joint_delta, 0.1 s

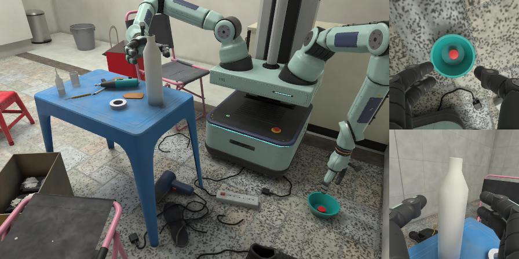R joints 83 53 76 116 39 32 -49, 633 -267 699, 64 77 1, 77 -64 0, 95, tips 0 -62 176, 15 55 178, -15 55 178. L joints 25 57 -23 126 -10 -15 145, 333 438 176, 0 0 -100, 96 -28 0, 71, tips 0 48 176, 15 -46 178, -15 -46 178. Torso joints 78. Camera 1383 370 1011, -72 -43 -54, -52 86 2

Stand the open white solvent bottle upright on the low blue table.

R570464511504458581508504t500499500i500504500m500503500 L500500500500500500500501t500500500i500500500m500500500
